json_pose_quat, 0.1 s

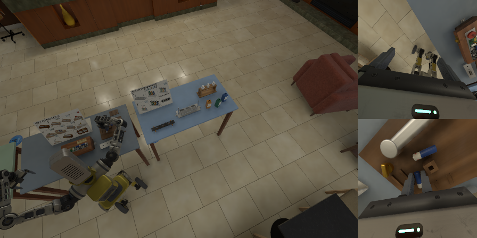R 468 -384 30, 0 0 -100, -77 -63 0, 18. L 400 300 335, 0 0 -100, 20 -98 0, 110. Base. Camera -641 -262 1642, 30 -38 -87, -79 -61 -1
{"right": {"position": [0.468, -0.384, 0.030], "rotation": [0.000, 0.904, -0.429, -0.001], "gripper": 0.018}, "left": {"position": [0.400, 0.300, 0.335], "rotation": [0.002, -0.995, -0.101, -0.002], "gripper": 0.110}, "base": [0.000, 0.000, 0.000]}

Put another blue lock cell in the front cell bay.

{"right": {"position": [0.468, -0.384, 0.025], "rotation": [0.000, 0.903, -0.429, -0.001]}}
